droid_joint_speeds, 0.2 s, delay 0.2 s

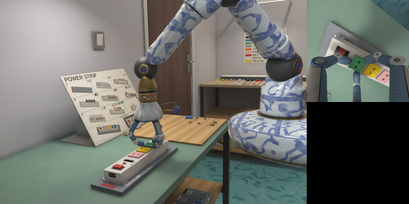R joints -58 41 -26 102 26 43 -71, 425 294 44, -2 0 -100, 0 100 0, 39, tips 0 -27 132, 25 11 132, -25 11 132. Torso joints 499. Base. Camera 10 1021 348, 47 -86 -19, -88 -47 -4

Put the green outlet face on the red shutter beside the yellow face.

[0.00, 0.00, 0.00, 0.00, 0.00, 0.00, 0.00, 0.67, 0.000, 0.000, 0.000, 0.006, 0.007, -0.003, 0.000, 0.006, 0.001, 0.000, 0.000, 0.000, 0.00]
